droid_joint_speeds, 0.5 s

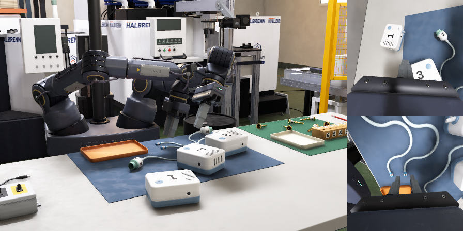R joints -33 78 51 62 -66 100 163, 385 189 57, 5 -30 -95, 98 19 0, 27. L joints 38 65 88 66 -68 77 119, 648 197 157, 34 -47 -82, -94 -14 -31, 0. Torso joints 481. Camera 1726 -245 466, -92 31 -24, 32 95 0

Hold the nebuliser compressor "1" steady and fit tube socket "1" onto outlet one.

[0.05, 0.01, -0.20, 0.14, 0.07, -0.23, 0.04, 0.76, 0.00, 0.00, 0.00, 0.00, 0.00, 0.00, 0.00, 1.00, 0.001]
